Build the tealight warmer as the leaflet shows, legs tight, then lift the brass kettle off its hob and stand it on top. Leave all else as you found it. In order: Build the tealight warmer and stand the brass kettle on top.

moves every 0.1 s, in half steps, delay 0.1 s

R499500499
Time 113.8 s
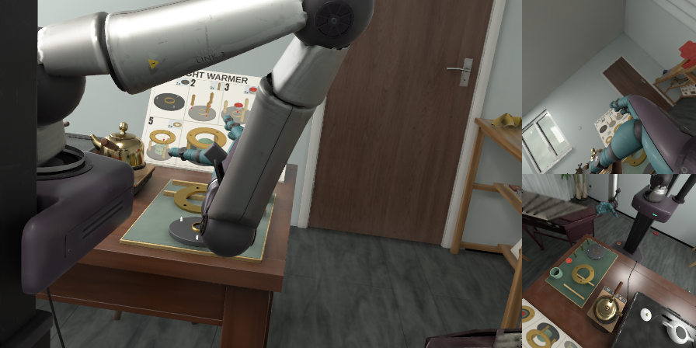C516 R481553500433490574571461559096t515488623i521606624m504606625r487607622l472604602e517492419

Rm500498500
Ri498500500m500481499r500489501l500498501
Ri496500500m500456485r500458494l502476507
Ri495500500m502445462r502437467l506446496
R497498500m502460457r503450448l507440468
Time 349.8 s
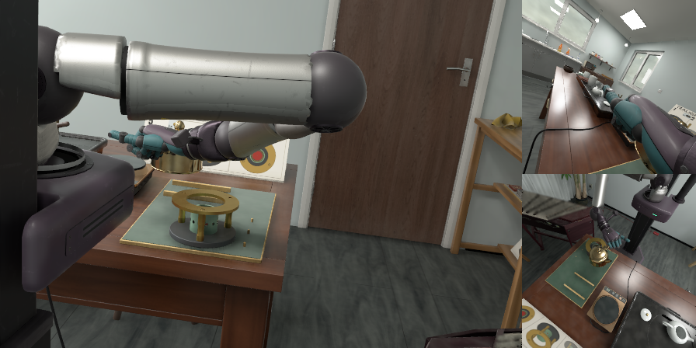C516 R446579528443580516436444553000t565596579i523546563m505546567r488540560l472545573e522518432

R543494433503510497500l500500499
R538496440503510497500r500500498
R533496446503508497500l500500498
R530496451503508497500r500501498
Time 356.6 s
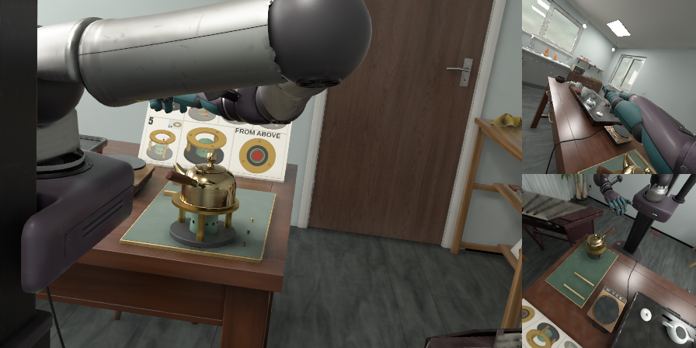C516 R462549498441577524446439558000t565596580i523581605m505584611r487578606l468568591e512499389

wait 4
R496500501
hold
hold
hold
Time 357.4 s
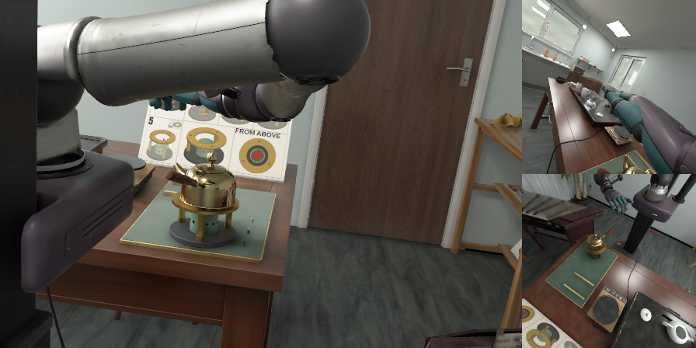C516 R462549497440576524446439558000t565596580i523581605m505584611r487578606l468568591e512498389

hold
hold
hold
hold
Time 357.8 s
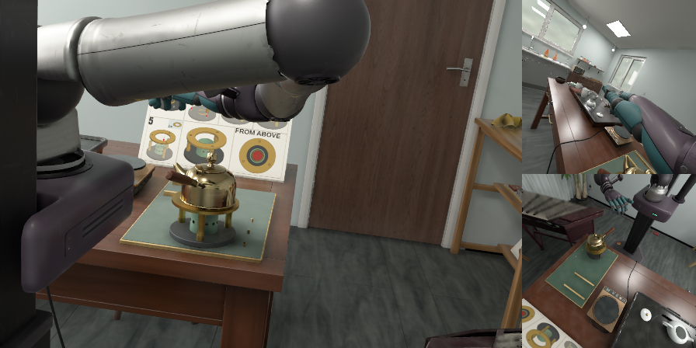C516 R462549497440576524446439558000t565596580i523581605m505584611r487578606l468568591e512498389

hold
hold
hold
hold
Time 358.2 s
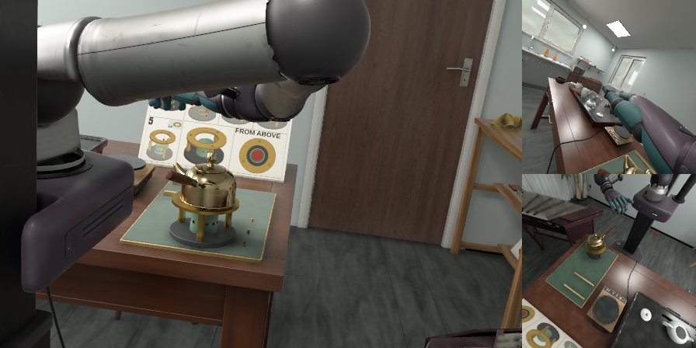C516 R462549497440576524446439558000t565596580i523581605m505584611r487578606l468568591e512498389

done
